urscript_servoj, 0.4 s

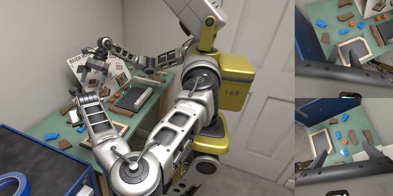R joints 57 12 -34 84 -120 93 -24, 543 -12 186, 20 55 -81, 94 -34 0, 110. L joints 73 72 -78 121 -98 54 4, 449 210 146, 41 -42 -81, -71 -70 0, 35. Torso joints 454. Base. Camera 106 666 614, 18 -81 -55, -97 -23 2
servoj([0.9929, 0.2025, -0.5884, 1.4678, -2.0903, 1.6255, -0.4264]) # right
rq_move(0) # right
servoj([1.2757, 1.2566, -1.3527, 2.1101, -1.7169, 0.9374, 0.0664]) # left
rq_move(175) # left
set_torso([0.454])
set_base([0.000, 0.000, 0.0000])

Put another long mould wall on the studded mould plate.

servoj([0.9941, 0.2012, -0.5901, 1.4673, -2.0915, 1.6259, -0.4250]) # right
servoj([1.2766, 1.2606, -1.3511, 2.1116, -1.7140, 0.9374, 0.0640]) # left
set_base([0.000, 0.000, -0.1647])
